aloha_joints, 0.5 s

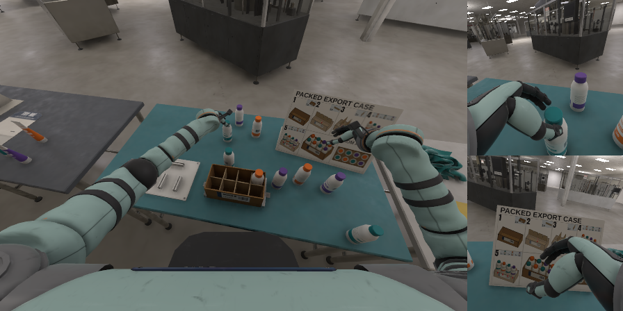R joints 4 50 4 125 60 -89 106, 449 -352 241, 38 43 -82, 75 -66 0, 45, tips 13 11 105, 20 68 105, 6 68 105. L joints 51 14 -41 59 28 -55 107, 658 40 130, 30 -53 -79, -87 -50 0, 38, tips 13 -14 105, 20 -64 106, 6 -65 105. Torso joints 406. Base. Head 0 53. Camera 72 -2 650, 59 0 -81, 0 -100 0
[0.898, 0.250, -0.709, 1.023, 0.481, -0.969, 1.870, 0.47, 0.013, -0.014, 0.105, 0.020, -0.064, 0.106, 0.006, -0.065, 0.105, 0.076, 0.881, 0.072, 2.188, 1.054, -1.557, 1.846, 0.55, 0.013, 0.011, 0.105, 0.020, 0.068, 0.105, 0.006, 0.068, 0.105, 0.406, 0.000, 0.000, 0.000, 0.001, 0.926]

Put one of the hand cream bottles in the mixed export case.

[0.905, 0.233, -0.714, 0.987, 0.464, -0.944, 1.870, 0.15, 0.013, -0.020, 0.105, 0.020, -0.055, 0.106, 0.006, -0.056, 0.105, 0.076, 0.881, 0.072, 2.188, 1.054, -1.557, 1.846, 0.55, 0.013, 0.011, 0.105, 0.020, 0.067, 0.105, 0.005, 0.067, 0.105, 0.406, 0.000, 0.000, 0.000, 0.001, 0.926]
